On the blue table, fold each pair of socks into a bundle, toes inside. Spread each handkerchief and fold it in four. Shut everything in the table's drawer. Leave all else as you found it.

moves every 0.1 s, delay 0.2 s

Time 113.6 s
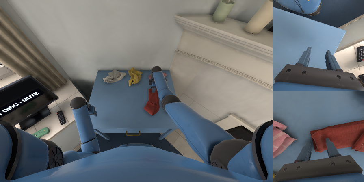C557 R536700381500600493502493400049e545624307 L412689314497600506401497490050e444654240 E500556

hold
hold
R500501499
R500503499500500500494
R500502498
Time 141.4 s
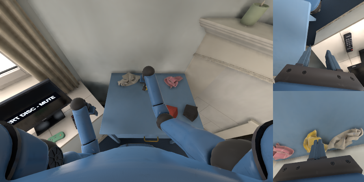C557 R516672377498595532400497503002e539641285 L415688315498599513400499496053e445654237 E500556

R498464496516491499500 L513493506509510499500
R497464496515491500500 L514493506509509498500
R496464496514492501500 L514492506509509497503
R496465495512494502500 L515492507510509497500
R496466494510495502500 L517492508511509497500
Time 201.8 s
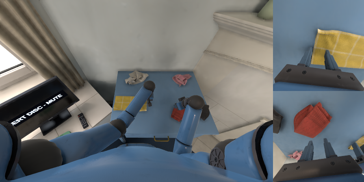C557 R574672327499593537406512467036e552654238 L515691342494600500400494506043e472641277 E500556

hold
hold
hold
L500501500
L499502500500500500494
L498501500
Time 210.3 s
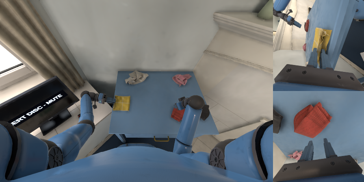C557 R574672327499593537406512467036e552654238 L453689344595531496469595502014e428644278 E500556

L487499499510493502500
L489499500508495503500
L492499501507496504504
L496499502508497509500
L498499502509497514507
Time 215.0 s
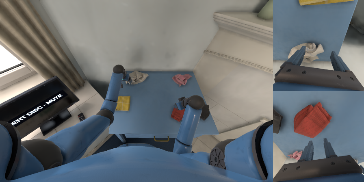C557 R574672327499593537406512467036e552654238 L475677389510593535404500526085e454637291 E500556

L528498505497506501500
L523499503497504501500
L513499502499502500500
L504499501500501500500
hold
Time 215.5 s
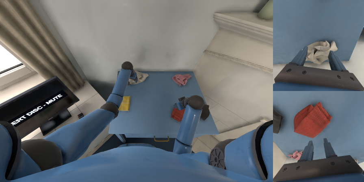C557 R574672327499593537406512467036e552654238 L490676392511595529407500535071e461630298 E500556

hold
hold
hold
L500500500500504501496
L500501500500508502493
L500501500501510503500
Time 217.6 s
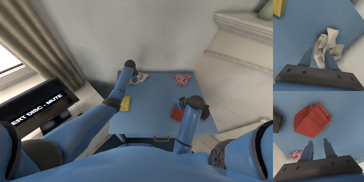C557 R574672327499593537406512467036e552654238 L492678393509597524467480592043e464625303 E500556

L501501500500510503500
L501500500500508502500
hold
hold
L500500499504501501500
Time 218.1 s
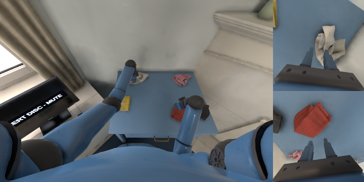C557 R574672327499593537406512467036e552654238 L492679394507597523489478597036e464624304 E500556

L500502498508501502495
L500504497511501502500
L500504497513502502492
L499504497514502503500
L499504498515502503497
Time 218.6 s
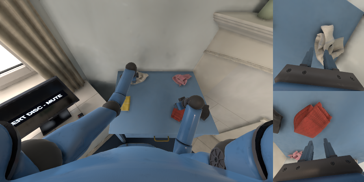C557 R574672327499593537406512467036e552654238 L492680393506594533491468594036e464630298 E500556

L500505500517502503500
L500506501518502503500
L500508502515502503500
L500511503512502502500
L500512504510501502500
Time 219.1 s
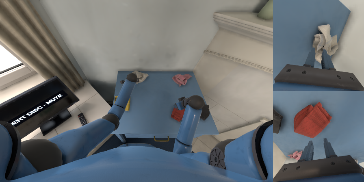C557 R574672327499593537406512467036e552654238 L492683393502581559498441581024e462641284 E500556

L500512504509501502500
L500506503506501501500
L500502501
hold
hold
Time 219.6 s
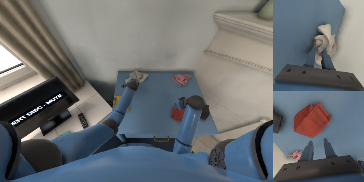C557 R574672327499593537406512467036e552654238 L492688394501569572502428569024e461644278 E500556

L500500502
L500500504
L500499506
L500499508
L500499508
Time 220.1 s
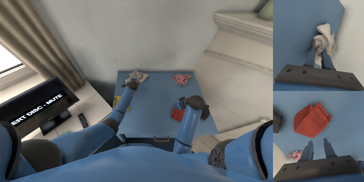C557 R574672327499593537406512467036e552654238 L492688396501569572502428569024e461643279 E500556

L499500507499500500500
L499499506
L500499505
hold
hold
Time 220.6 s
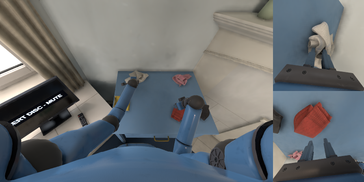C557 R574672327499593537406512467036e552654238 L492688400502570572502428570024e462641283 E500556

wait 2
L500500499500500500494
L500501499500499500490
L500502498500499500490
L500503497500500500491
L500503497500500500493
L500503497
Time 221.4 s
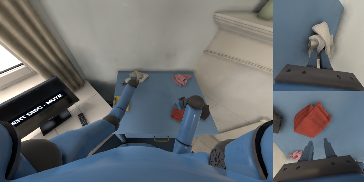C557 R574672327499593537406512467036e552654238 L492688400501570572501428570014e462641283 E500556

L500502498500500500495
hold
hold
hold
hold
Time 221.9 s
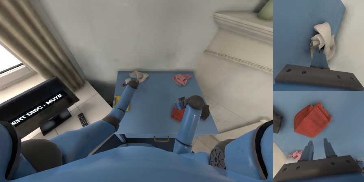C557 R574672327499593537406512467036e552654238 L492690399501570572501428570002e462641282 E500556

L499490497
L499480494501501500500
L500475493
L500474492
L501473491
L502473492
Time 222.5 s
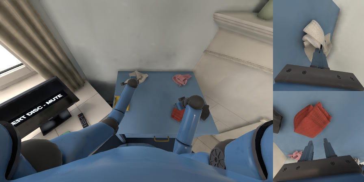C557 R574672327499593537406512467036e552654238 L492681396502569572502428569002e461643280 E500556

L502476492
L501481493
L501489496
hold
hold
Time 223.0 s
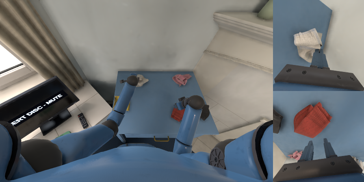C557 R574672327499593537406512467036e552654238 L492669392502569572502428569002e461644277 E500556

hold
hold
hold
hold
hold
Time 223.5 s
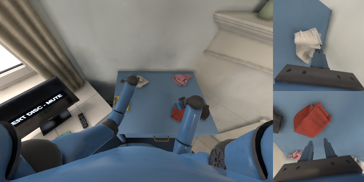C557 R574672327499593537406512467036e552654238 L492669392502569572502428569002e461644277 E500556

hold
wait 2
R496498501503498501506 L501487498500498496500
R491497503505496503512 L502473496500496491500
R487497505507494504500 L503464494501495487500
R485497506509493504514 L503460493501494485500
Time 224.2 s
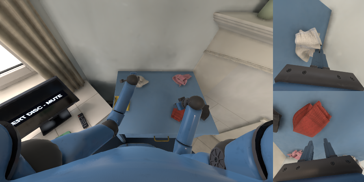C557 R573671328497592540407512466036e552654238 L493665391503569572497428569002e461644277 E500556

R484497506509493504500 L504459493501494485500
R484497506509493504505 L504459493501494485500
R486497507508493505500 L504462492500494485500
R487499507506492507505 L504466491500494485500
R486500507505491507500 L503469491499495486500
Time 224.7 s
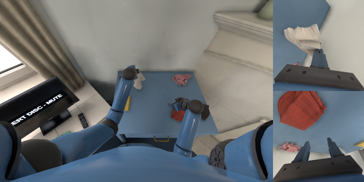C557 R565670331485584552411511456059e550654232 L495643388514565575470431566002e461644279 E500556

R487500508505491507506 L503470490499496487500
R487501508505491508500 L503471489499496487500
R487501508505491508505 L503473488499495486500
R487501507505490508500 L503475487498495485500
R486501507506489509503 L503477485498495484500
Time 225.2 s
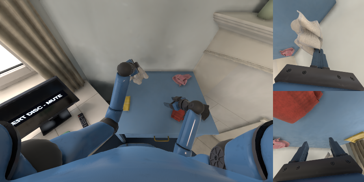C557 R558670335464575556418504442074e550654233 L496626382523561576447443563002e461642281 E500556

R485501506506489508500 L503479483498495483500
R484501505506489507500 L503482480498495483500
R485500504506490507500 L503485479497496485500
R487500503506491506500 L503488481497497487500
R493500501 L502493490499498492500
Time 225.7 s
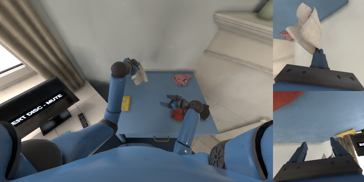C557 R549671339443562553432500427077e551654236 L498615372534555576427465558002e460643280 E500556

R498500500501499501503 L501498497
hold
hold
hold
hold
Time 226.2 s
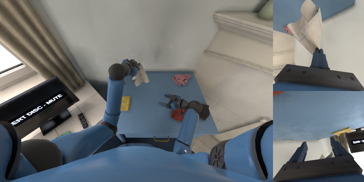C557 R547671339437557552436500423078e551654237 L499612368537553576422473557002e459644278 E500556

hold
hold
hold
R500498500 L500497500
R500491500e500491501 L500490500e500491501
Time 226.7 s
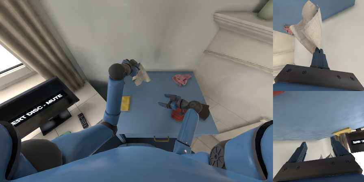C557 R547671339437557553436500423080e551654237 L499612369537553576422473557002e459644278 E500556

R500483500e500482501 L500483499e500482500
R500479499e500478500 L500479499e500479499
R499480499e500479500 L500481499e499480499
R500486500e500484500 L500486500e499485499
R500495500
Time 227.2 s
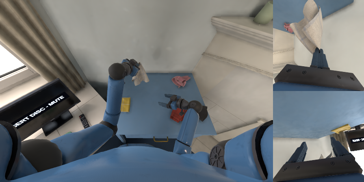C557 R547671339437557552436500423080e551655238 L499612369537553576422473557002e459645278 E500556

hold
hold
hold
hold
hold
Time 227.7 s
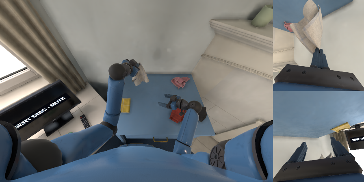C557 R547671339437557552436500423080e551654237 L499613369537553576422473557002e459644278 E500556

hold
B499499500
B494494500
B487485500
B481477501
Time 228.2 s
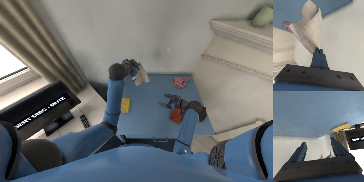C557 R547671339437557552436500423080e551654237 L499613368537553576422473557002e459644278 E500556

B476471501
L504498496500499500500 B472468500
B471466500
B473468501
B476473501
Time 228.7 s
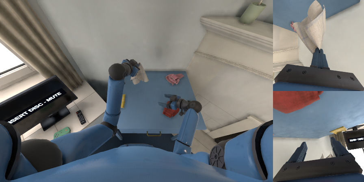C557 R546671339437557553436500423080e549654239 L499612369537553576422473557002e457644280 E500556

B481479500
B488486500
B495494500
hold
L497501503
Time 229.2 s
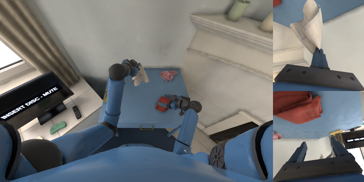C557 R546671340437557553436500423080e550654239 L498612369537553576422473556002e458644279 E500556

hold
hold
hold
hold
hold
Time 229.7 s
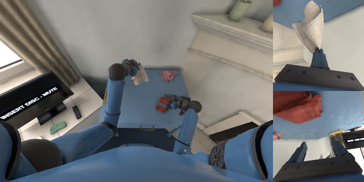C557 R547671339437557552436500423080e552654237 L499613368537553576422473557002e460644278 E500556

hold
hold
hold
hold
hold
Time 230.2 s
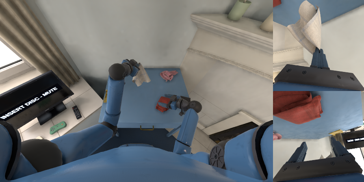C557 R547671339437557552436500423080e551654237 L499612368537553576422473557002e460644278 E500556

hold
hold
hold
hold
hold
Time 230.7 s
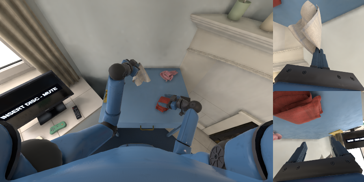C557 R547671339437557553436500423080e551654237 L499612369537553576422473557002e459644278 E500556

hold
hold
hold
hold
hold
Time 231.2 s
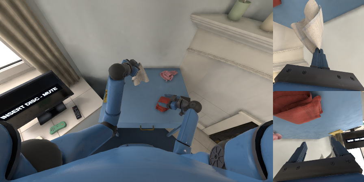C557 R547671339437557553436500423080e551654237 L499612369537553576422473557002e459644278 E500556

hold
hold
hold
hold
hold
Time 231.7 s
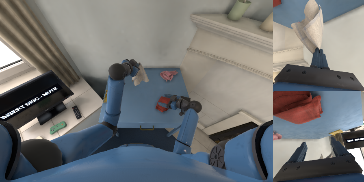C557 R547671339437557553436500423080e551654237 L499612369537553576422473557002e459644278 E500556

hold
hold
hold
hold
hold
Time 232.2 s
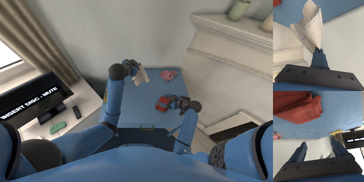C557 R547671339437557553436500423080e551654237 L499612369537553576422473557002e459644278 E500556

hold
hold
hold
hold
hold
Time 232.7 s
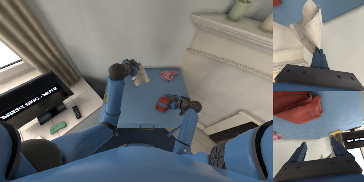C557 R547671339437557553436500423080e551654237 L499612369537553576422473557002e459644278 E500556

hold
hold
hold
hold
hold
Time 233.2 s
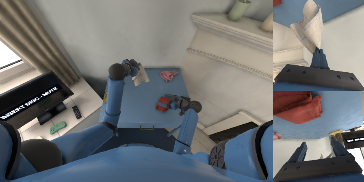C557 R547671339437557553436500423080e551654237 L499612369537553576422473557002e459644278 E500556

hold
hold
hold
hold
hold
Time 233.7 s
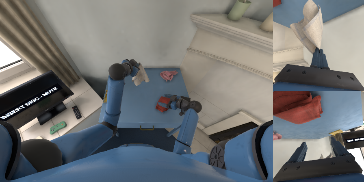C557 R547671339437557553436500423080e551654237 L499612369537553576422473557002e459644278 E500556

hold
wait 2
R499500500500500500503 L500501500
R496500501500499500500 L500511500
R493501502500499500505 L500522500
R490501503500498500500 L500530500
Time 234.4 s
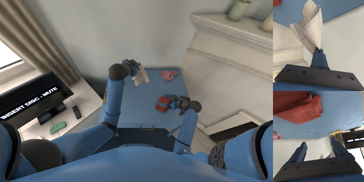C557 R546671339437557552436500423080e551654237 L499613369537553576422473557002e459644278 E500556

R487501503500498500503 L499535499
R487501503500498500500 L499537499
R488501503500498500503 L499536500
R490501503500498500500 L500531500
R492501503 L500524500
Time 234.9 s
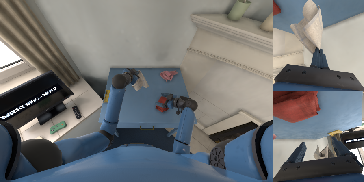C557 R540672341435557550439500421090e552654238 L499631369537553576422473557002e455649267 E500556

R496500502 L500513500
R499500500
L500500499
hold
hold
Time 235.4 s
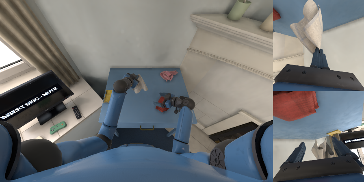C557 R537672342434557549440500420090e552654239 L499640369537553576422473557002e453651261 E500556

hold
hold
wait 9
R494497506502501502492 L500496500
R489494513505502505484 L500492500
R485492518506503508500 L500489500
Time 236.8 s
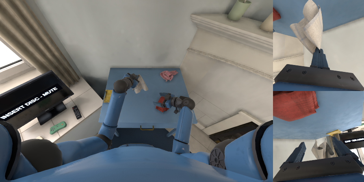C557 R537672342434557549440500420090e552654239 L499640369537553576422473557002e453651261 E500556

R483490521507504509477 L500487500
R481489522509504509500 L500486500
R481489522509504510492 L500485501
R482489522508504510500 L500486500
R483490520508504509492 L500487500
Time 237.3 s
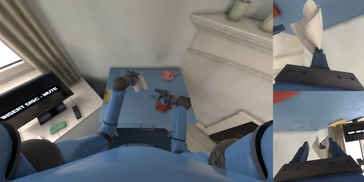C557 R528667353430539560435501424060e552654240 L499633369537553576422473557002e454650264 E500556

R485492517507504507500 L500489500
R489493513505503506500 L500492500
R494495507 L500495500
R498499501501501501500
hold
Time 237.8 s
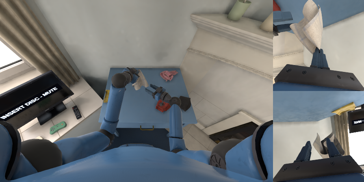C557 R520663362430522568430500428050e553654243 L499628369537553576422473557002e455649267 E500556

hold
hold
hold
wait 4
R496501504501499501497
R491503509502499502495
